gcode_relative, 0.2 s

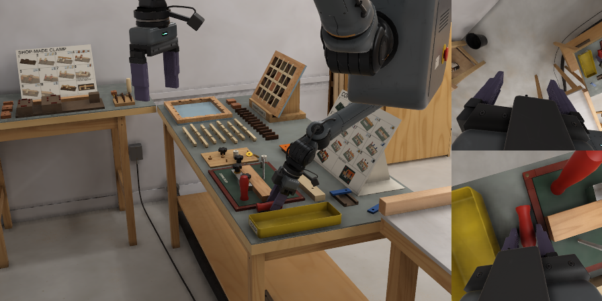R 406 -205 23, 40 17 -90, 60 -79 12, 39. L 371 466 593, 0 0 -100, 0 -100 0, 94. Base. Camera -260 1364 883, 44 -82 -36, -89 -46 -2

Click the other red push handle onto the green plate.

T1 G91 G1 X0.2 Y-0.2 Z-0.9 A0.0 B0.0 C0.0 S0.0
